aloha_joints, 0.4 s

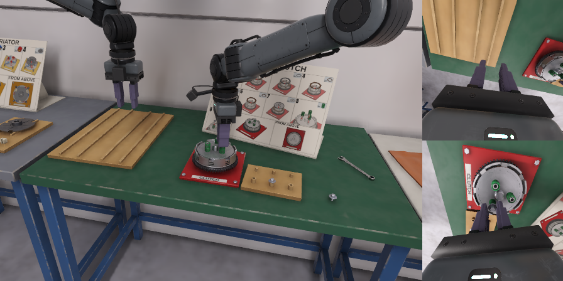R joints -21 17 -47 96 14 -70 109, 164 -80 101, 0 -1 -100, 95 31 0, 21. L joints 7 51 -65 115 -53 -57 -54, 181 212 177, 0 0 -100, 8 -100 0, 32. Torso joints 756. Base. Camera -579 -187 488, 87 17 -46, 20 -98 3
[0.126, 0.889, -1.133, 2.000, -0.928, -0.994, -0.949, 0.34, -0.358, 0.291, -0.821, 1.677, 0.237, -1.220, 1.894, 0.22, 0.756, 0.000, 0.000, 0.000]

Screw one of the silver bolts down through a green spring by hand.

[0.127, 0.889, -1.132, 2.001, -0.932, -0.994, -0.946, 0.34, -0.211, 0.414, -0.944, 1.685, -0.175, -1.222, 1.493, 0.22, 0.756, 0.000, 0.000, 0.000]
